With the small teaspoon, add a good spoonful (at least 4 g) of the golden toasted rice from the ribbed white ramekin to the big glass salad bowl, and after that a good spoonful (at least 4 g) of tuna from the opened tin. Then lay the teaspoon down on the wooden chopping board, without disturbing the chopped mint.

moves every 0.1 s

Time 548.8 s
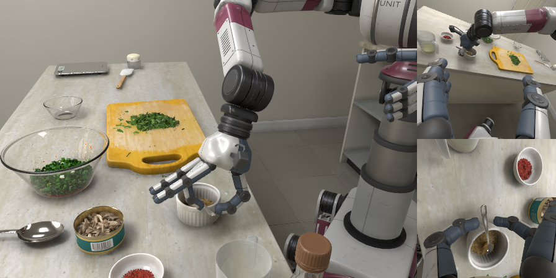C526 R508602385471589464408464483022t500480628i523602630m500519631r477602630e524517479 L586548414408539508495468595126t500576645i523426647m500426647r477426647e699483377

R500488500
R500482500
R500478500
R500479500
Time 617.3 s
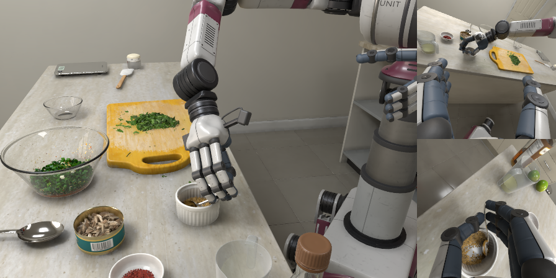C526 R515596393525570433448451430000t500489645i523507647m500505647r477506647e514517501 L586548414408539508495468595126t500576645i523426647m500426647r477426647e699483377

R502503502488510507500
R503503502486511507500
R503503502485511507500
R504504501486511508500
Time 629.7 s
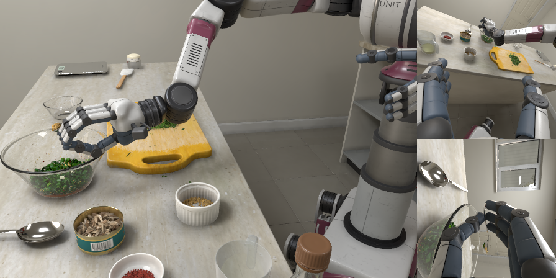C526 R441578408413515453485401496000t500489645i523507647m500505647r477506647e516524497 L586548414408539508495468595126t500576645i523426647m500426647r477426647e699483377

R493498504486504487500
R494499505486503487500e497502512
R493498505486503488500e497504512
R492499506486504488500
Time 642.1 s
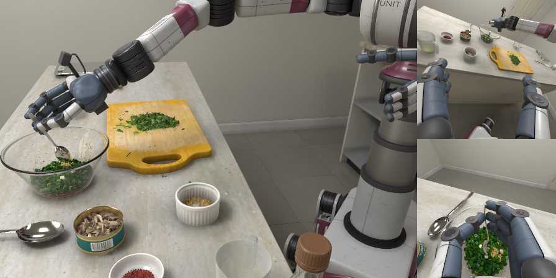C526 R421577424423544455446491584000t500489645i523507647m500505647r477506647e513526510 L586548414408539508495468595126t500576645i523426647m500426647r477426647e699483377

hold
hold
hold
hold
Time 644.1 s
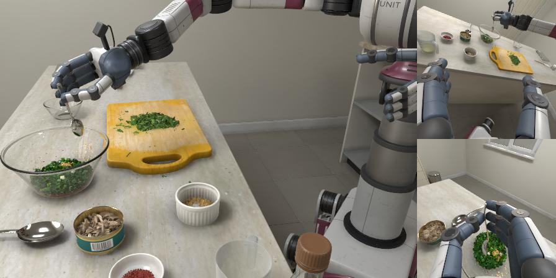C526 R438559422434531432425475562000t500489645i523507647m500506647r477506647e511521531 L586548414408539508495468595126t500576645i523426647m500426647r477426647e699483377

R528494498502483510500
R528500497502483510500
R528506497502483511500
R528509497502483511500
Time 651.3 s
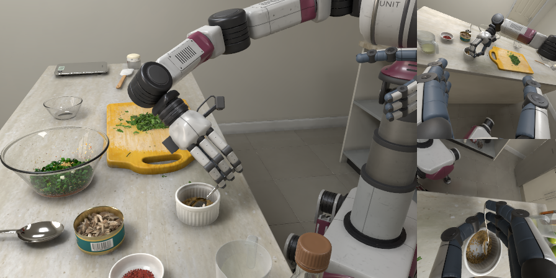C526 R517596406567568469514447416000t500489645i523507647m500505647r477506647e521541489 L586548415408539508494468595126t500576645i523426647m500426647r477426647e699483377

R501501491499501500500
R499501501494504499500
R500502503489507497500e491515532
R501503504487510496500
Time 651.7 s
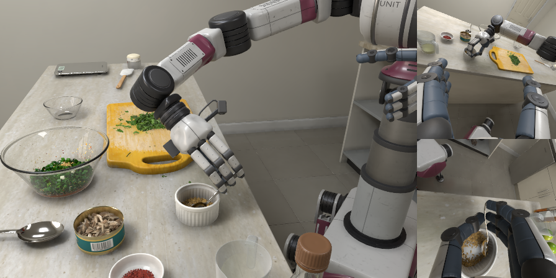C526 R518596404566564461509441420000t500489645i523507647m500505647r477506647e520543493 L586548415408539508495468595126t500576645i523426647m500426647r477426647e699483377

R501503503485511495500
R500503504485511495500
R501504504484511495500
R502505504484510497500
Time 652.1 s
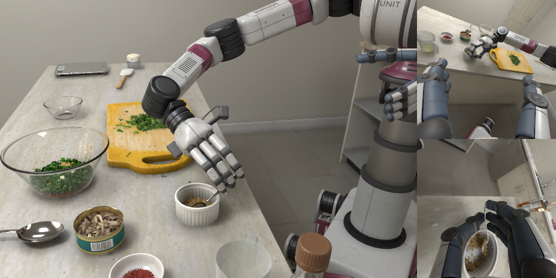C526 R518597405563551441495427432000t500489645i523507647m500505647r477506647e518551510 L586548415408539508495468595126t500576645i523426647m500426647r477426647e699483377

R503505505484509500500
R503505505483508504500
R503506506483507505500
R503505505483507504500
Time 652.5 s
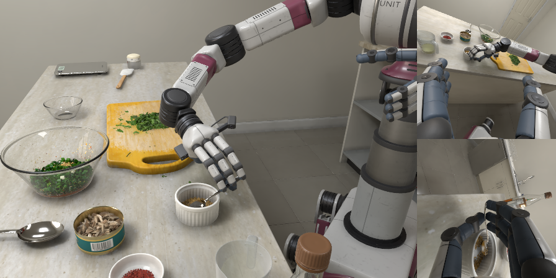C526 R519599407552533421489411455000t500489645i523507647m500505647r477506647e520558522 L586548415408539508495468595126t500576645i523426647m500426647r477426647e699483377

R502503505482507503500
R502500505482505505500e508513516
R503497504484503508500e504505513
R503495504485502511500e503503511
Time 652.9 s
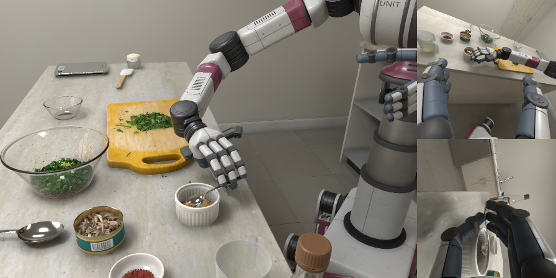C526 R519599408544518412492403477000t500489645i523507647m500505647r477506647e523563529 L586548415408539508495468595126t500576645i523426647m500426647r477426647e699483377

R503494504486502513500e503503510
R503493505488501515500e500499509
R502492505489500516500e498496508
R502493504491500513500
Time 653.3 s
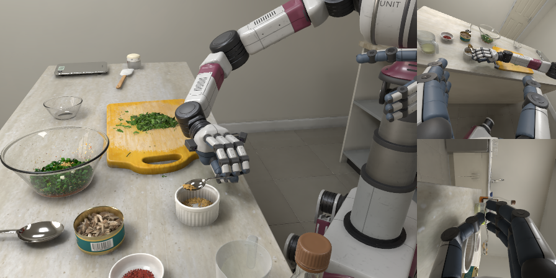C526 R521596410540508409515401497000t500489645i523507647m500505647r477506647e523563534 L586548415408539508495468595126t500576645i523426647m500426647r477426647e699483377

R501495502494500510500
R500497501497500506500i500496499m500497498
hold
hold
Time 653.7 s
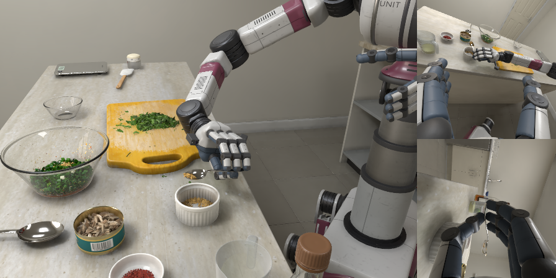C526 R521594411539507408524403503000t500489645i523507647m500505647r477506647e524563535 L586548414408539508495468595126t500576645i523426647m500426647r477426647e699483377

hold
hold
hold
hold
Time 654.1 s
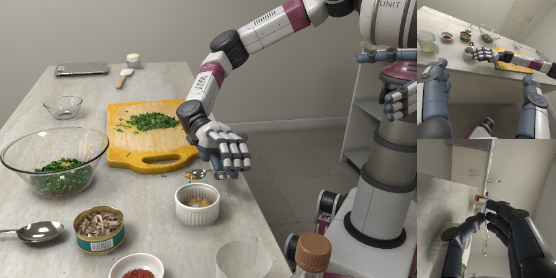C526 R521594411539507408524403503000t500489645i523507647m500505647r477506647e524563535 L586548414408539508495468595126t500576645i523426647m500426647r477426647e699483377

hold
hold
hold
hold
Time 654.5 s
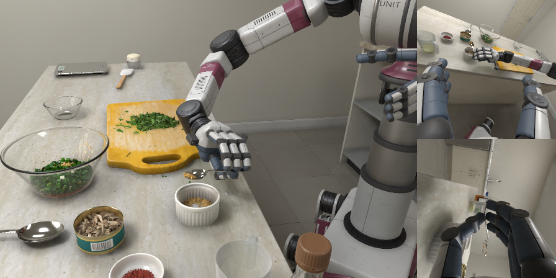C526 R521594411539507408524403503000t500489645i523507647m500505647r477506647e524563535 L586548414408539508495468595126t500576645i523426647m500426647r477426647e699483377

hold
hold
hold
hold
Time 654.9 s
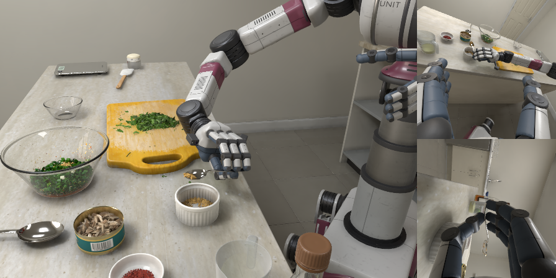C526 R521594411539507408524403503000t500489645i523507647m500505647r477506647e524563535 L586548414408539508495468595126t500576645i523426647m500426647r477426647e699483377

Rm500498499
hold
hold
hold
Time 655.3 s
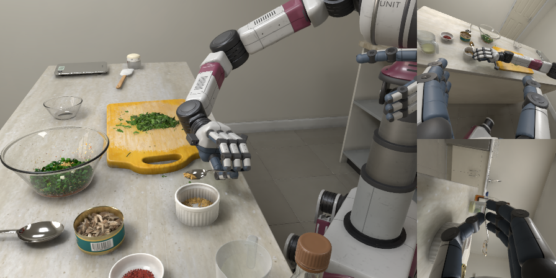C526 R521594411539507408524403503000t500489645i523507647m500505647r477506647e524563535 L586548414408539508495468595126t500576645i523426647m500426647r477426647e699483377

hold
hold
hold
hold
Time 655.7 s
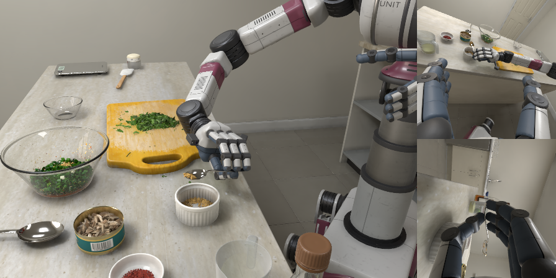C526 R521594411539507408524403503000t500489645i523507647m500505647r477506647e524563535 L586548414408539508495468595126t500576645i523426647m500426647r477426647e699483377

hold
hold
hold
hold
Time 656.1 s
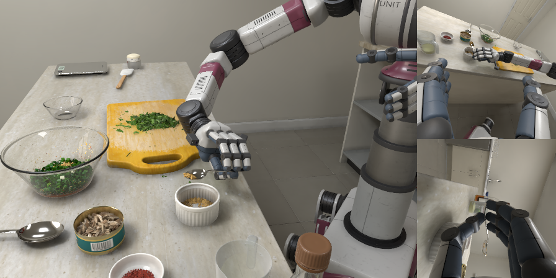C526 R521594411539507408524403503000t500489645i523507647m500505647r477506647e524563535 L586548414408539508495468595126t500576645i523426647m500426647r477426647e699483377

hold
hold
hold
hold
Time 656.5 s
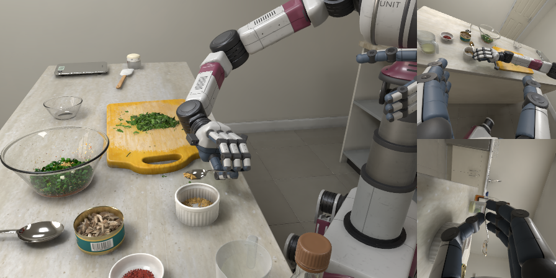C526 R521594411539507408524403503000t500489645i523507647m500505647r477506647e524563535 L586548414408539508495468595126t500576645i523426647m500426647r477426647e699483377

hold
hold
hold
hold
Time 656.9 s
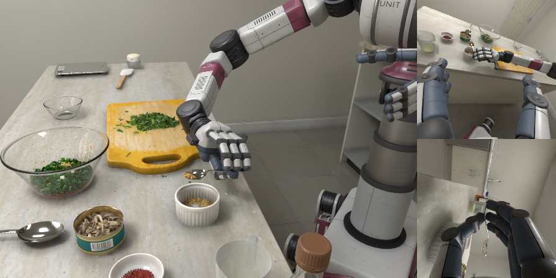C526 R521594411539507408524403503000t500489645i523507647m500505647r477506647e524563535 L586548414408539508495468595126t500576645i523426647m500426647r477426647e699483377

Ri500495498m500499500
hold
hold
hold
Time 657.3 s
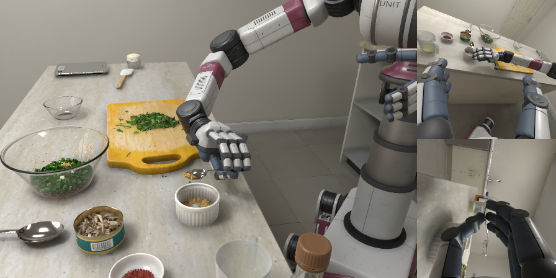C526 R521594411539507408524403503000t500489645i523507647m500506647r477506647e524563535 L586548414408539508495468595126t500576645i523426647m500426647r477426647e699483377

hold
hold
hold
hold
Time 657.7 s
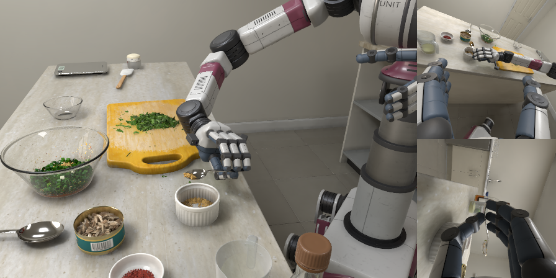C526 R521594411539507408524403503000t500489645i523507647m500506647r477506647e524563535 L586548414408539508495468595126t500576645i523426647m500426647r477426647e699483377

hold
hold
hold
hold
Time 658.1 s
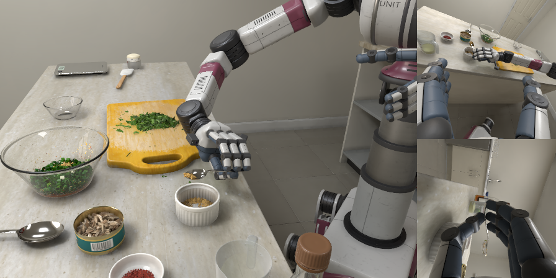C526 R521594411539507408524403503000t500489645i523507647m500506647r477506647e524563535 L586548414408539508495468595126t500576645i523426647m500426647r477426647e699483377

hold
hold
hold
hold
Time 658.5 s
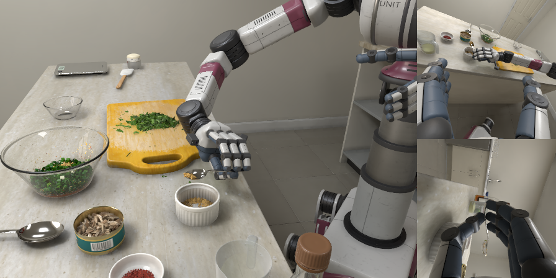C526 R521594411539507408524403503000t500489645i523507647m500506647r477506647e524563535 L586548414408539508495468595126t500576645i523426647m500426647r477426647e699483377

hold
hold
hold
hold
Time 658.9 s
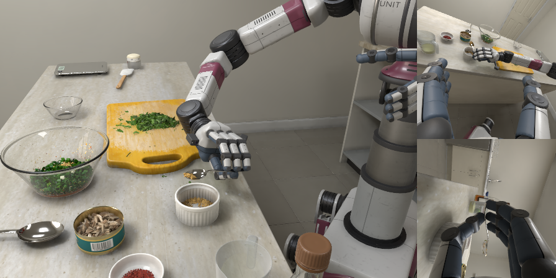C526 R521594411539507408524403503000t500489645i523507647m500506647r477506647e524563535 L586548414408539508495468595126t500576645i523426647m500426647r477426647e699483377

hold
hold
hold
hold
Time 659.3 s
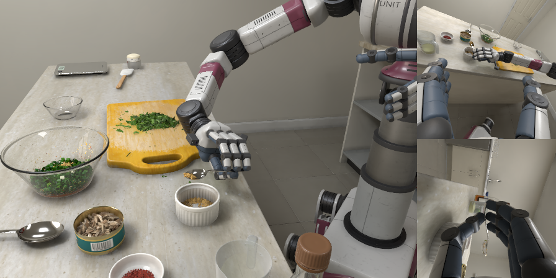C526 R521594411539507408524403503000t500489645i523507647m500506647r477506647e524563535 L586548414408539508495468595126t500576645i523426647m500426647r477426647e699483377

hold
hold
hold
hold
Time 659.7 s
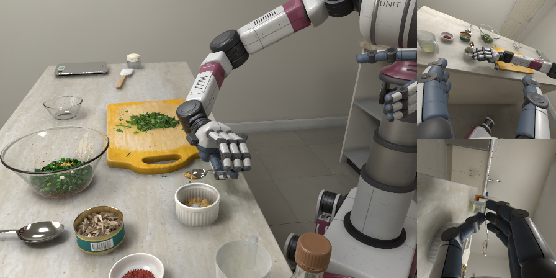C526 R521594411539507408524403503000t500489645i523507647m500506647r477506647e524563535 L586548414408539508495468595126t500576645i523426647m500426647r477426647e699483377

hold
hold
hold
hold
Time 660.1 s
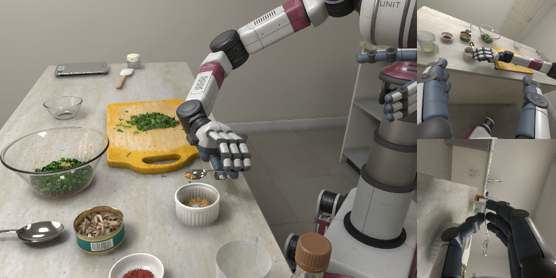C526 R521594411539507408524403503000t500489645i523507647m500506647r477506647e524563535 L586548414408539508495468595126t500576645i523426647m500426647r477426647e699483377

hold
hold
hold
hold
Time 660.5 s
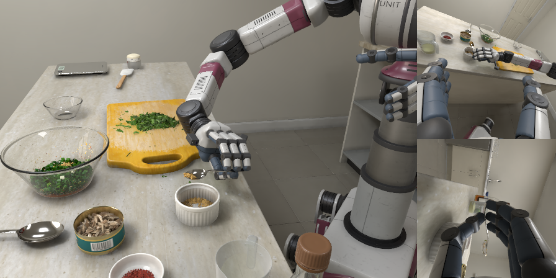C526 R521594411539507408524403503000t500489645i523507647m500506647r477506647e524563535 L586548414408539508495468595126t500576645i523426647m500426647r477426647e699483377

hold
hold
hold
hold
